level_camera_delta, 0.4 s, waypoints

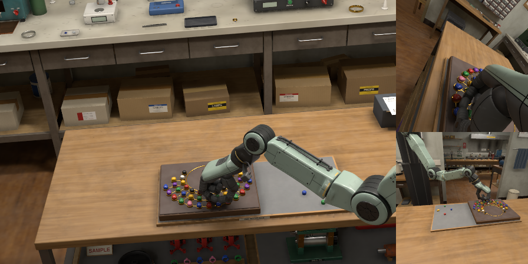R -25 1167 1370, 0 100 0, -94 0 34, 0, tips 22 47 129, 25 64 131, 8 52 90, -13 49 80. Camera 1216, -4 56 83, 100 7 0

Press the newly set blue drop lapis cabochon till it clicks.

R502517499500500500500t501509495i502490495m500500494r500500495
